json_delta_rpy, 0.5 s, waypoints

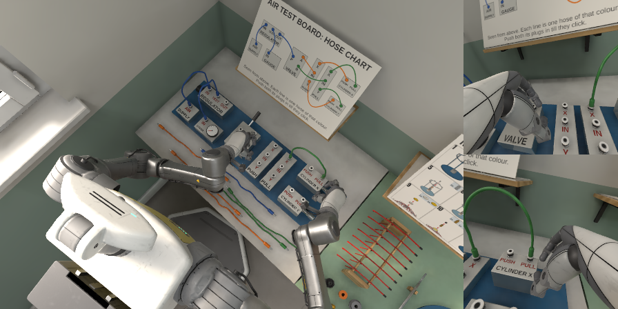R 522 -330 838, 23 38 -89, 95 -29 12, 11, tips 16 31 123, 18 70 124, 7 47 80, -11 44 71. L 513 -36 860, 25 -34 -91, -94 -32 -14, 10, tips 17 -32 122, 18 -70 124, 7 -47 80, -11 -43 71. Base. Camera 182 -265 2036, 22 23 -95, 56 -83 -7

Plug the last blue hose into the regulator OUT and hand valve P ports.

{"right": {"position": {"x": -2.0, "y": 3.0, "z": -0.2}, "rotation": {"roll": -2.0, "pitch": 0.2, "yaw": 0.1}, "thumb": {"thumb_x": -0.4, "thumb_y": 0.2, "thumb_z": 0.0}, "index": {"index_x": 0.0, "index_y": -0.2, "index_z": 0.0}, "middle": {"middle_x": 0.0, "middle_y": 0.1, "middle_z": 0.0}, "ring": {"ring_x": 0.0, "ring_y": 0.0, "ring_z": -0.7}}, "left": {"position": {"x": -5.5, "y": 6.9, "z": 1.5}, "rotation": {"roll": 2.7, "pitch": 0.5, "yaw": 0.6}, "grip": 0.09, "thumb": {"thumb_x": 0.3, "thumb_y": -0.2, "thumb_z": -0.1}, "index": {"index_x": 1.1, "index_y": 1.6, "index_z": -1.0}, "middle": {"middle_x": 0.4, "middle_y": -0.1, "middle_z": -0.5}, "ring": {"ring_x": 0.0, "ring_y": 0.0, "ring_z": -0.7}}, "base": {"forward": 0.1, "left": 0.2, "turn_left": 0.0}}
